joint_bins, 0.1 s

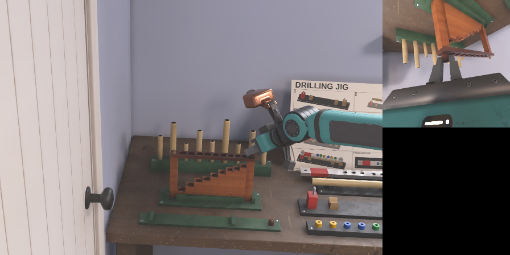R joints 33 -10 115 0 26 -1, 613 -352 177, 63 -40 -67, 53 85 0, 15. Camera 376 1211 1008, 23 -87 -44, -96 -28 3

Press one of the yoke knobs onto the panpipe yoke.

128 128 128 128 127 128 0
